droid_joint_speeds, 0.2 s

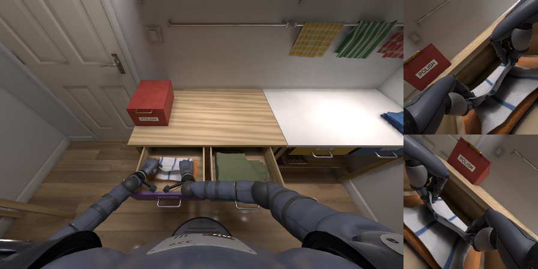R joints 33 3 -96 69 -30 -62 101, 462 106 72, 37 8 -93, 91 19 38, 0, tips 14 42 124, 22 51 126, 3 52 126, -13 47 122, -27 49 110. L joints -5 39 -30 87 1 -6 35, 470 254 69, 35 -13 -93, -88 31 -37, 0, tips 15 -40 125, 22 -52 126, 3 -51 126, -12 -47 122, -27 -49 109. Torso joints 780. Base. Head 0 52. Camera 125 0 830, 62 0 -79, 0 -100 0

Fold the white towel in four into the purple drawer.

[-0.06, 0.01, 0.02, 0.06, 0.11, -0.01, -0.09, 1.00, 0.000, 0.000, 0.000, 0.000, 0.000, 0.000, 0.000, 0.000, 0.000, 0.000, 0.000, 0.000, 0.000, 0.000, 0.000, 0.01, 0.09, -0.14, 0.03, 0.08, -0.08, 0.03, 1.00, 0.000, 0.000, 0.000, 0.000, 0.000, 0.000, 0.000, 0.000, 0.000, 0.000, 0.000, 0.000, 0.000, 0.000, 0.000, 0.000, 0.000, 0.000, 0.00, 0.00, 0.00]
